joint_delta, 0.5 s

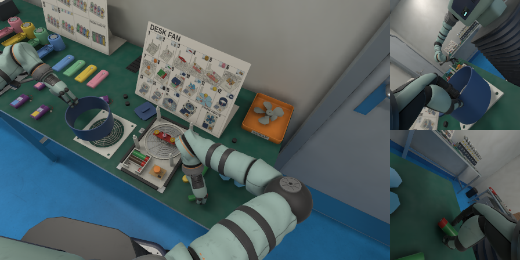R joints 70 65 -82 111 -124 122 -7, 344 -279 17, -1 1 -100, -90 -43 0, 16, tips 13 20 104, 13 59 105, 6 37 59. L joints 63 50 -40 60 -97 113 54, 541 226 112, -8 -27 -96, 27 92 -28, 0, tips 13 -34 104, 18 -42 105, 3 -43 105. Torso joints 224. Base. Camera 127 -276 738, 54 7 -84, 19 -98 4

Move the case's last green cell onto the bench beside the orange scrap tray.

R521510502517509518495501t499498501i499501500m500500502 L500500500500501501500500t506464477i496533475m501519486 B500500500
